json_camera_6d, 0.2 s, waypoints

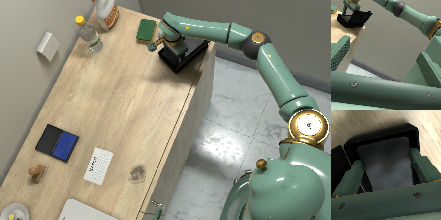R 34 -221 1390, 6 31 95, -65 -71 27, 76. L 35 303 984, 31 -90 32, 89 15 -43, 110. Camera 1313, -10 -29 -95
{"right": {"position": [0.034, -0.221, 1.390], "rotation": [-0.755, 0.638, -0.155, -0.653, -0.707, 0.270], "gripper": 0.076}, "left": {"position": [0.035, 0.303, 0.984], "rotation": [-0.335, -0.413, -0.847, 0.891, 0.152, -0.427], "gripper": 0.110}}

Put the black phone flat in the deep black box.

{"right": {"position": [0.036, -0.218, 1.404], "rotation": [-0.757, 0.621, -0.201, -0.652, -0.707, 0.274], "gripper": 0.060}, "left": {"position": [0.035, 0.303, 0.984], "rotation": [-0.334, -0.413, -0.847, 0.892, 0.153, -0.426], "gripper": 0.110}}
